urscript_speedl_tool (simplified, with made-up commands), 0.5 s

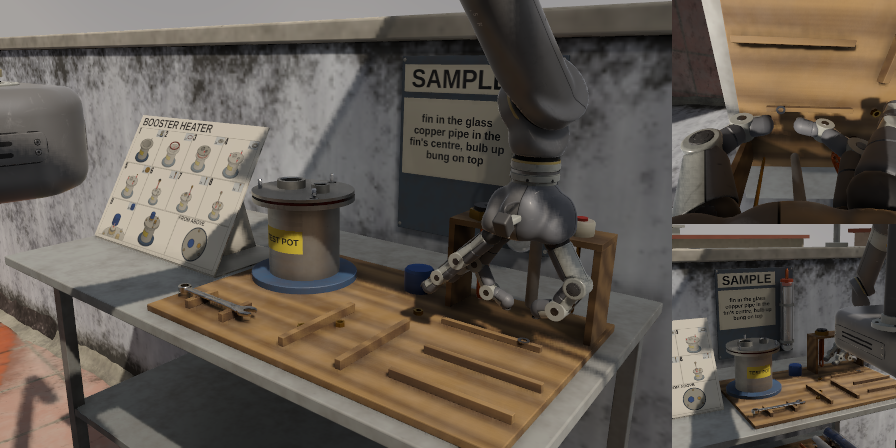R 249 319 749, -1 100 0, -76 -1 65, 25, tips 0 -25 158, 30 125 157, 0 23 160, -30 125 157. Base. Camera 385, 0 26 97, 100 0 0

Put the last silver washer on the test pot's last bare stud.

speedl(in_tool([-0.009, -0.004, 0.038, 0.00, 0.00, -0.03]), a=5)
rq_move(213)
set_thumb([0.000, 0.000, 0.000])
set_index([0.000, 0.000, 0.000])
set_middle([0.000, 0.000, 0.000])
set_ring([0.000, 0.000, 0.000])
set_base([0.000, 0.000, 0.000])
